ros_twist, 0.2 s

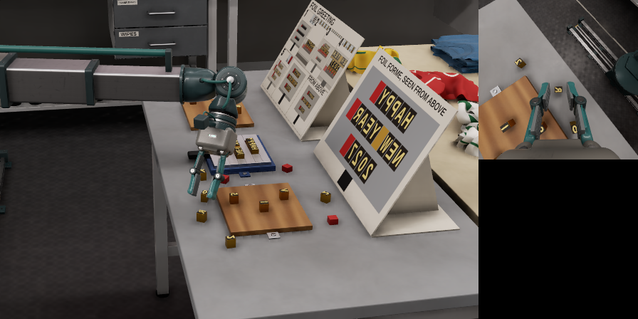R 728 -301 68, -35 -49 -80, -82 57 1, 30. Base. Camera 482 -1742 808, 20 89 -42, 98 -21 2

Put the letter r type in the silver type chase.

twist: {linear: {x: -0.015, y: -0.023, z: -0.021}, angular: {x: 1.11, y: -0.78, z: -0.03}}
gripper: {position: 0.027}
cmd_vel: {linear: {x: 0.000, y: 0.000}, angular: {z: 0.00}}
